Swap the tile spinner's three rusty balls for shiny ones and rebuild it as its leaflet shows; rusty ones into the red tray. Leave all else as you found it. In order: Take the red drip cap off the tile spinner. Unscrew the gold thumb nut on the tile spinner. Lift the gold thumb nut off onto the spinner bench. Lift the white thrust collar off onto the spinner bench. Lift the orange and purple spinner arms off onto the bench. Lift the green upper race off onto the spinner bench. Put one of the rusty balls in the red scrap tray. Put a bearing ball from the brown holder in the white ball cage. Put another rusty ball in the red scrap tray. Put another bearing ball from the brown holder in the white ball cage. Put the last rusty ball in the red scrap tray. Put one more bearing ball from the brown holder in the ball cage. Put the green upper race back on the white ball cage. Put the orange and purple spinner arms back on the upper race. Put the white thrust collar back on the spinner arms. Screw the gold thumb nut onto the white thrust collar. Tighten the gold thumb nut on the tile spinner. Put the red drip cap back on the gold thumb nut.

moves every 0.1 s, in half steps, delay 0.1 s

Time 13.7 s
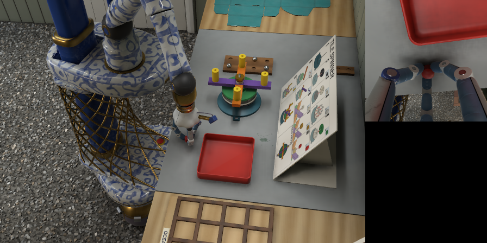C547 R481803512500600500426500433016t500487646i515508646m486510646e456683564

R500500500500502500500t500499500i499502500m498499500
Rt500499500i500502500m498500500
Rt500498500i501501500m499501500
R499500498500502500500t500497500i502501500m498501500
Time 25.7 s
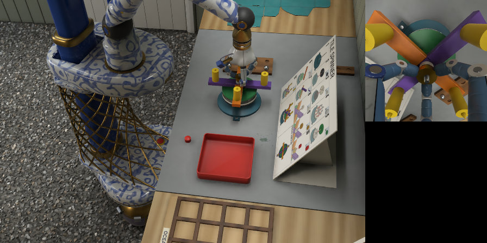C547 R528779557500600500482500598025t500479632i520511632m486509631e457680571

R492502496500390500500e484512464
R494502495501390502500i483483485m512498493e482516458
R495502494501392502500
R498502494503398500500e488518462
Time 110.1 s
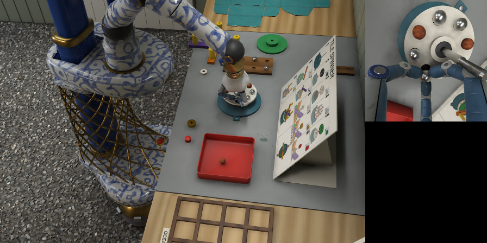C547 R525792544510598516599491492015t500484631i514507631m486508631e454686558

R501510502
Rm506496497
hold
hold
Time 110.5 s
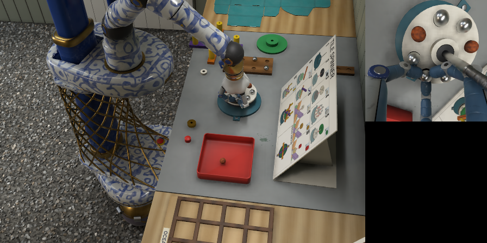C547 R525794545511598516599490492015t500484631i514507631m486508631e455687557

Rt500502499i497498498m503498498
Rt500500499i499500500m500500499
R500500500500498500500t500499500i501500500m499501500
Rt500498500i501501500m499501500
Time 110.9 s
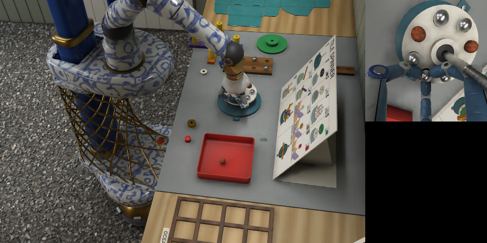C547 R526794545511598516599490492016t500484632i514507632m486508632e455687557

R500500500500498500500t500498500i502501500m499501500
R500496500t500497500i503502500m498501500
R498472494498500501500m498502500e490492503
R496446491498500504500m498501500
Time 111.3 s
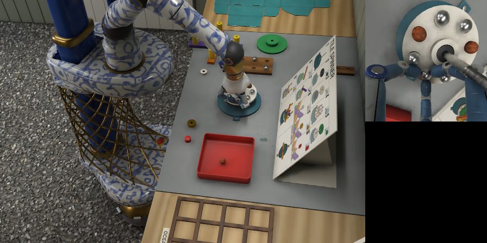C547 R526794545511598516599490494021t500481632i516508632m484509632e455687557

R491420487495496506500i501501500m498501500
R493404487494492509500t500499500
R504398499491488511500t500499501
R520406518491486514500i501501501
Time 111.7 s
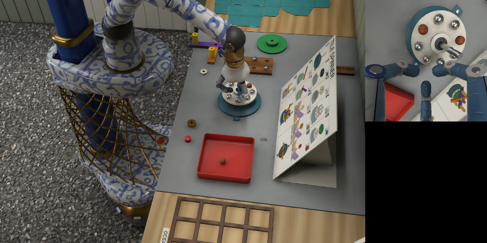C547 R524778543506599513600494497025t500480632i518510632m482510632e451682562

R544434547491488514500
R564468568491488514500
R569502576492486516500
R561530574493486515500
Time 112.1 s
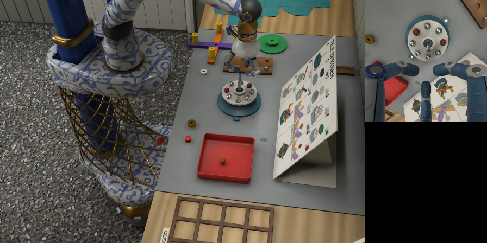C547 R532763551496600505600504506026t500479633i518510633m482510632e458682569

R536564553492488513500
R510586527492488513500
R497584510494490509500
R491566501496492505500
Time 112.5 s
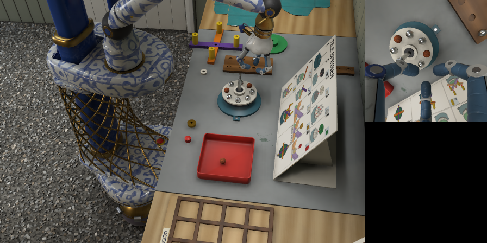C547 R540775563484599499598516515027t500479633i519511633m482510632e472690572

R492536499498496504500
hold
hold
hold
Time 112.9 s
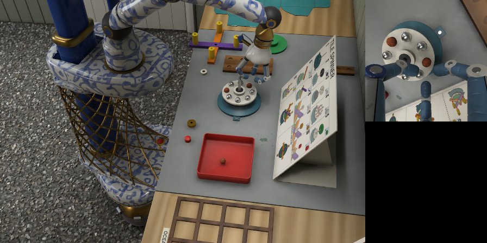C547 R539785563481598496596520518027t500479633i519511633m482510632e475693571

R496516501t500501500i498499499m501500500e499504491
R493532500t500503498i495497497m504498498
R494538499t500501500i498499499m501500500
R494534499t500503498i497498498m503498498
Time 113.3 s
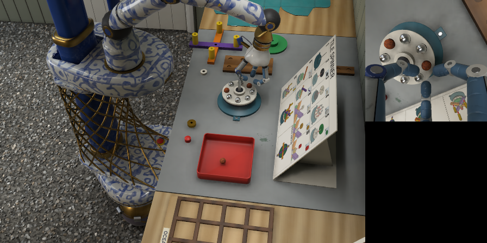C547 R538788563481598497596519518024t500480632i517510632m483510632e475694570

R494526499t500500501i501501501m499500501
R494518499
R497510500i502501502
hold
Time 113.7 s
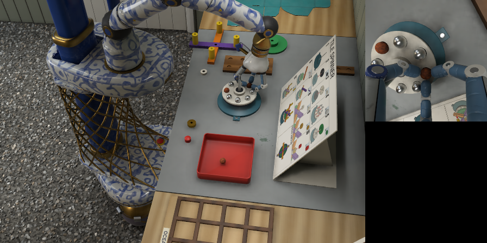C547 R537794563481598496596519518021t500481632i516509632m484509632e476696569

Rm500501501
hold
Rt500503500i498499501m502500501
Rt500505500i496498500m504498500
hold
Rt500504500i496498500m504498500
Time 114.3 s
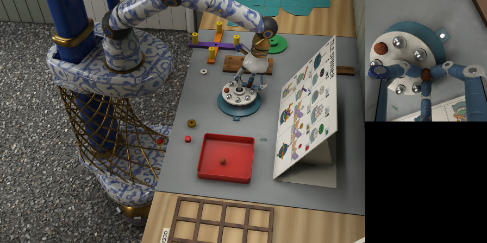C547 R537794563481598496596519518016t500484633i514508632m486508632e476696569

Rt500500499i499499499m501500499
Rt500502498i497498498m503498498
Rt500504496i494497495m506496495
Ri493497496m507496496
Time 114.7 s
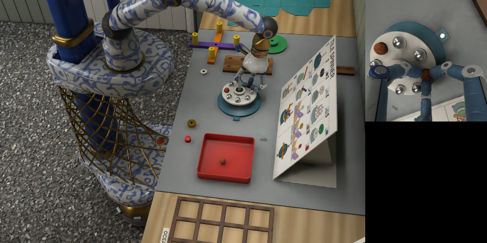C547 R537794563481598496596519518015t500485632i513507632m486508632e476696569

hold
Rt500504498
hold
hold
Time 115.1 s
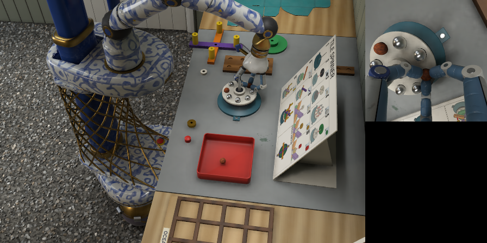C547 R537794563481598496596519518014t500485632i513507632m486508632e476696569

R500484500
R500462500t500505497i493496495m507496495
R500436500
R500416500
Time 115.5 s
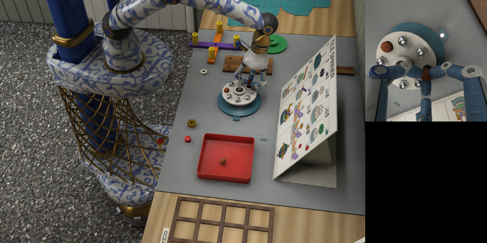C547 R537789563481598496596519518014t500485632i513507632m486508632e475694570

R502404499500500500500
R504402495502500499500
R498416470500500497500
R485436442500500497500
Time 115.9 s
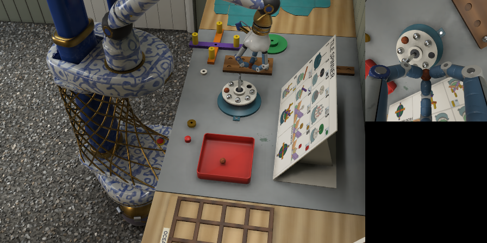C547 R537768562483598497597518518014t500485632i513507632m487508632e470688573

R472466417502500496500
R464488405501500494500e466496463
R459498402
R459500402500500497500
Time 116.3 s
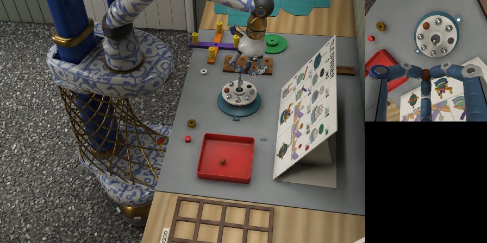C547 R531762544486599497597514519014t500485632i513507632m487508632e463685568

R461502402501500494500
R460502400501500494500
R459500402499500496500
R460500400499500496500
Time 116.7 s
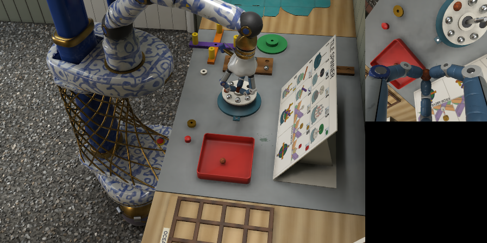C547 R522762522490599499598510519014t500485632i513507632m487508632e457687560

R461510402499500496500
R462524406501500494500
R467546420501500494500
R474568433501500494500
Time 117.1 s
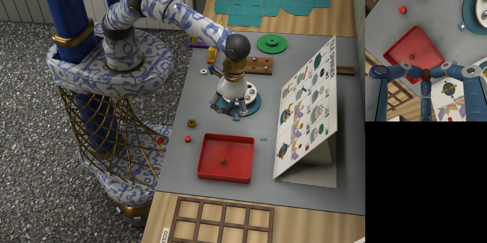C547 R514766501494600499598506519014t500485632i513507632m487508632e454692552

R482586454498500494500
R488598474498500494500e489528468
R495602494501500494500
R499600498501500494500
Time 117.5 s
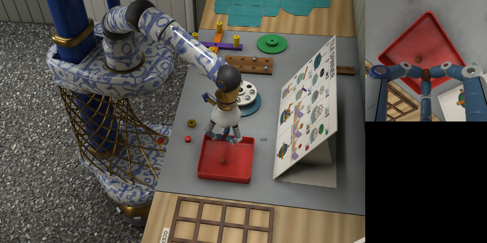C547 R510785492497600500598503519014t500485632i513507632m487508632e452699543

R501580502
R501556502
R500538503499500498500
R500526500
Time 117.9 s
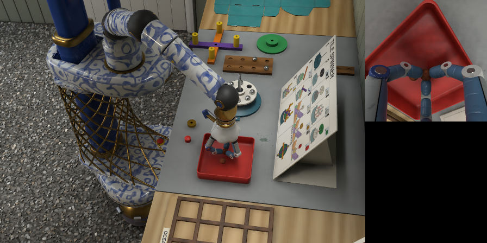C547 R511801492499600500598501519014t500485632i513507632m487508632e453705539

R500512500
R500504500
hold
hold
R500500500500502500500t500503498i495497496m506496496
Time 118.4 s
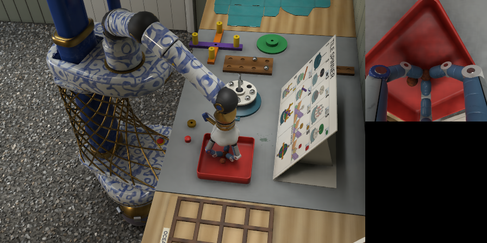C547 R511804492500600500598500519014t500485632i513507632m487508632e453706539

Rt500501499i498499499m502499499
Rt500499500i501500500m499500500
R500500500500502500500t500499500i501501500m499501500
Rt500498500i502501500m498501500
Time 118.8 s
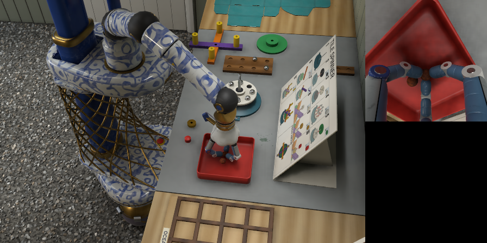C547 R511804492500600500598500518015t500484632i513507632m486508632e453706539

R500496500t500497500i503502500m497502500
R500474500t500496500i503502500m497502500
R500446500500498500500i503502500
R500418500
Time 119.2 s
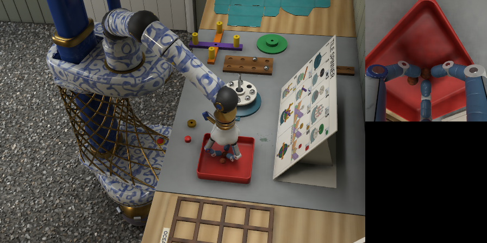C547 R511802492500600500599500517021t500481632i516509632m483509632e453705539

R500402500
R504396505
R506398515
R511408536
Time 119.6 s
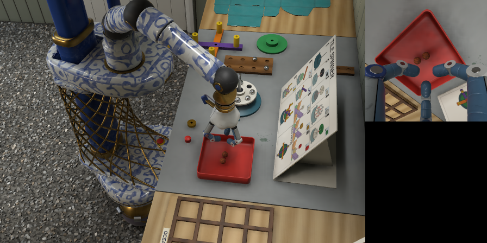C547 R511782493500600499598500518025t500480632i518510632m482510632e451697544

R519422558
R526444577e494462539
R528466591
R530486597
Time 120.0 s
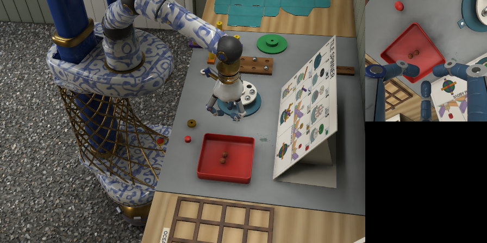C547 R515764505500600499598500518025t500480632i518510632m482510632e449688552

R533496600
R533500600
R531500601
R531500598
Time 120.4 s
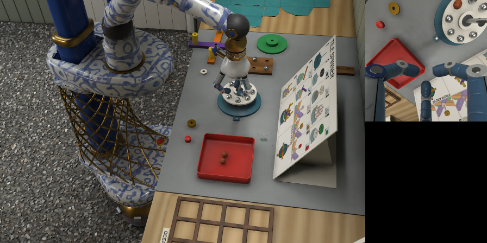C547 R521763527500600499598500518025t500480632i518510632m482510632e450681562

R531500598
R533498600
R533498600
R533500600
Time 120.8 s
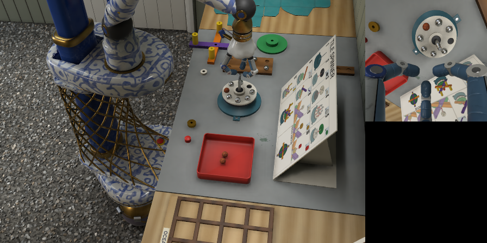C547 R528763549500600499598501518025t500480632i518510632m482510632e453678571

R533500600e516498523
R531500601
R530500599
R531502598
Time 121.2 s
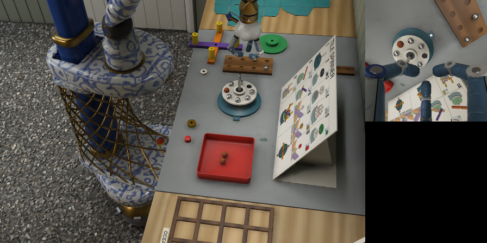C547 R535762571499600500598501518025t500480632i518510632m482510632e457677577

R533506597500500497500
R533516597
R529530592
R526554580
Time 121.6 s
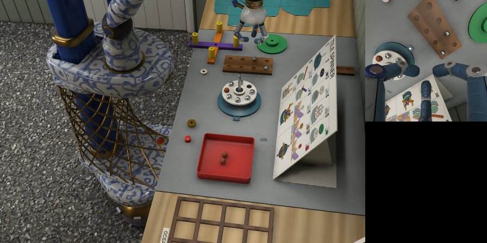C547 R542764593500600500598500518025t500480632i518510632m482510632e464679583

R521572566
R514586547
R509594526
R504586512
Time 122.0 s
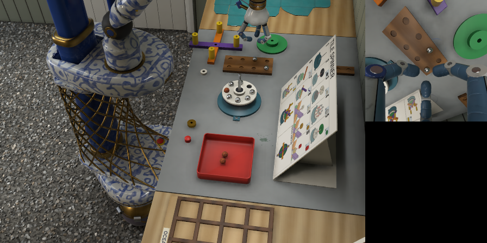C547 R547779608500600500598500518025t500480632i518510632m482510632e474685588

R501566502
R499536498
Re503506490
hold
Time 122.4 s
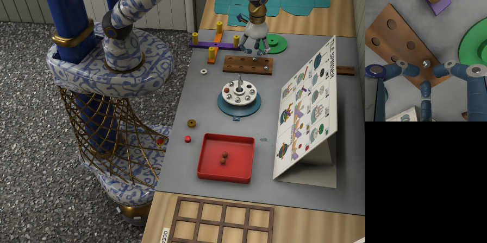C547 R547794610500600500598500518025t500480632i518510632m482510632e480691588

hold
R500516500
R499532498
R499538498500498500500
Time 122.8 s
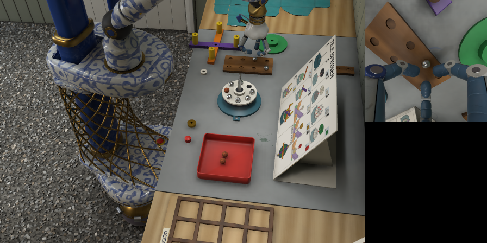C547 R547795610500600500598500518025t500480632i518510632m482510632e480692587

R500536500
R500530500500500500500
R499520498
hold
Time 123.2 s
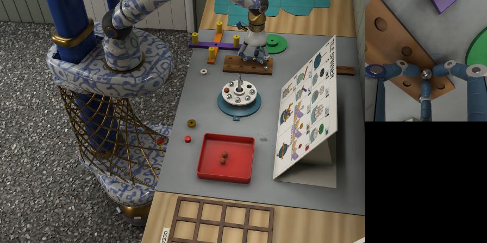C547 R547803610500600500598500519025t500480632i518510632m482510632e483695587

R500502500
hold
hold
Rt500503501i498499501m502499501
Rt500505501i496498501m504498501
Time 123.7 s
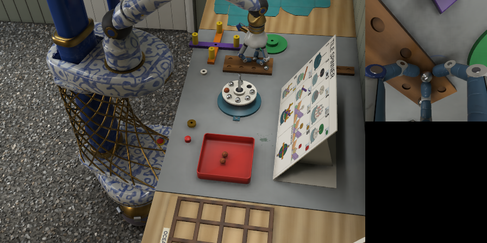C547 R547804610500600500598500518025t500480632i518510632m482510632e483695587

Rt500505500m504498500
Rt500505500i496498500m505497500
Rt500500499i499500499m501499499
Rt500501498i497498497m503498497
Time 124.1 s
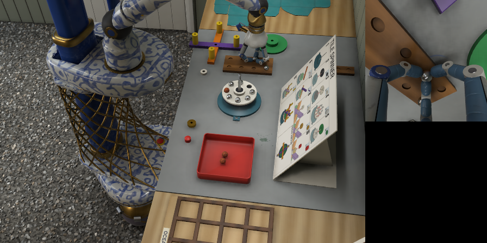C547 R547804610500600500598500518017t500484633i515509633m486508633e483695587

Rt500503497i494496496m506496496
Rt500505497i493496495m507496495
Ri493496496
hold
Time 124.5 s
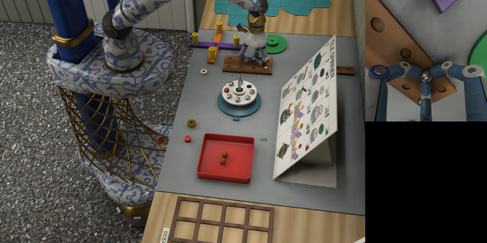C547 R547804610500600500598500518015t500484632i514508632m486507632e483695587

Ri494497497
hold
hold
R500482500i493496496
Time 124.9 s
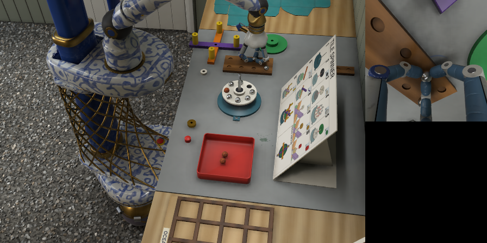C547 R547804610500600500598500518015t500484632i514508632m486507632e483695587

R500462500t500505497m507496496
R499438498
R499418498
R500402500
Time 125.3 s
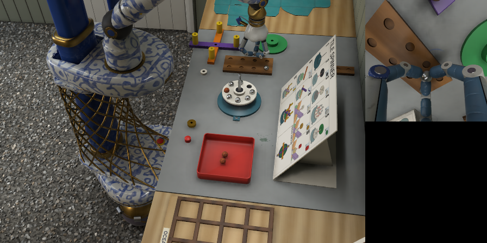C547 R547794610500600500598500518015t500484632i514507632m486507632e480692587

R500396497500500503500
R499398486499500506500
R499404468499500508500
R497428441500500510500
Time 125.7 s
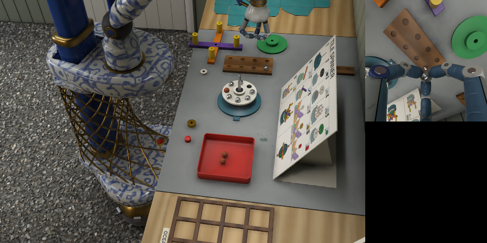C547 R547772608498600500598502519015t500484632i514507632m486507632e473684588

R494452416499500508500
R492474400499500508500e493506463
R491492395499500508500e498512460
R491502395499500508500e502516462
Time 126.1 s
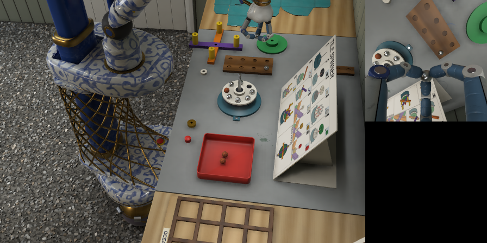C547 R545762589493600499598507519015t500484632i514507632m486507632e470684583

R488508398497500507500e503516463
R485532407496500508500
R483558426497500510500
R483582456499500508500
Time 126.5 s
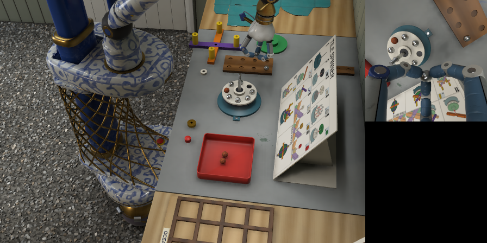C547 R542767568487599498597514519015t500484632i514507632m486507632e470687575

R479594478497500507500
R481588491498500504500
R485572496498500504500
R490548500
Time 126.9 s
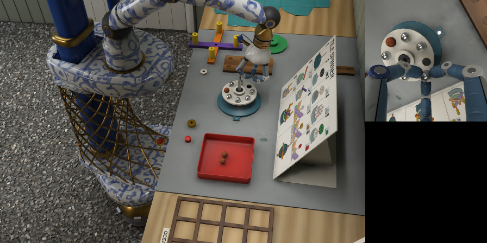C547 R538787563482598497597519518015t500484632i514507632m486507632e474693570

R494528499
R496520498
R496518498
hold
